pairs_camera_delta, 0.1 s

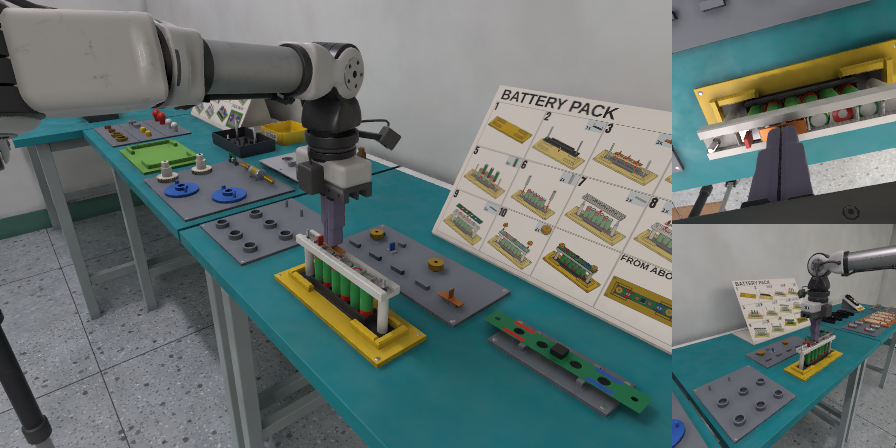R -4 16 645, 1 90 44, 59 35 -73, 0. Base. Camera 409, -1 -89 -45

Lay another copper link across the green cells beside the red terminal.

position x=-1 y=+4 z=+1
